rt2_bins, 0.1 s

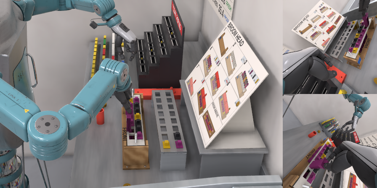R 487 -93 180, 29 0 -96, 2 100 1, 1, tips 15 36 124, 16 58 125, 7 45 63. L 488 237 203, 0 0 -100, -90 43 0, 9, tips 16 -30 124, 15 -64 125, 7 -44 74. Base. Camera 461 -1185 899, 5 85 -52, 100 -5 2

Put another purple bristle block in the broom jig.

0 131 129 127 131 129 128 254 128 128 128 128 128 128 128 128 128 128 128 128 128 128 128 231 128 128 128 128 128 128 128 128 128 128 128 128
